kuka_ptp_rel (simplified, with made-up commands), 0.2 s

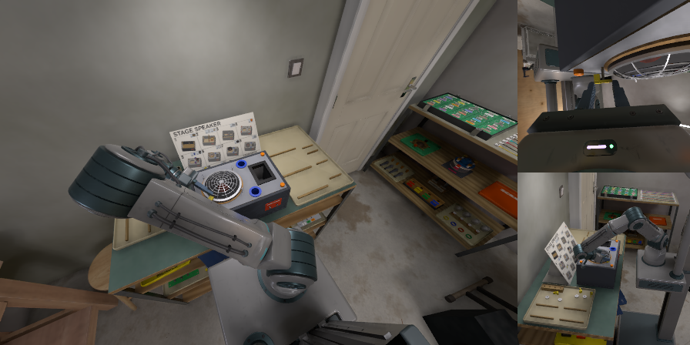R joints -59 48 -38 98 3 99 151, 376 150 1055, -62 -61 -50, 69 -72 1, 31. Torso joints 593. Base. Camera -7 118 1600, 58 -27 -77, -42 -91 0

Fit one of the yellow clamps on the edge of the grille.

PTP_REL {A1 -0.46, A2 0.26, A3 -0.29, A4 0.06, A5 -0.13, A6 -0.23, A7 0.84}
GRIP(0.0)
